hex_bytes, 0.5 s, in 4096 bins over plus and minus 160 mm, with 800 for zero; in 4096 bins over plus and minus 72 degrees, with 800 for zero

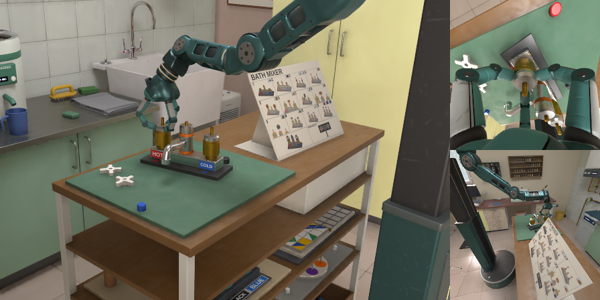R -165 459 1368, 0 100 0, 100 0 3, 39, tips 0 -28 136, 24 14 136, -24 14 136. Base. Camera 568, 1 35 94, 100 -4 0

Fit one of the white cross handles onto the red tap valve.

7597035C781A80878CA9D8007C181F84B82282D7B782182C800800800
